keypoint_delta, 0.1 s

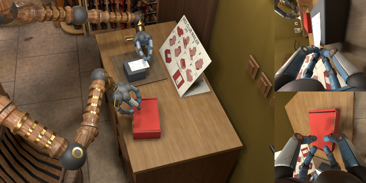R -19 1381 1056, 58 82 1, -60 41 69, 39, tips 0 -29 178, 29 0 179, 0 29 179, -30 0 179. L 53 1442 1469, 20 42 -89, -76 64 14, 0, tips 0 8 179, 15 -1 178, 2 -9 178, -10 -2 180. Base. Camera 2329, 0 77 64, 100 0 0

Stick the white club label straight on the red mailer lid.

R500500500503499498498502504t500500500i500500500m500500500r500500500 L500501500501500500501500500t500487492i484501491m498516490r521502487 B500500500
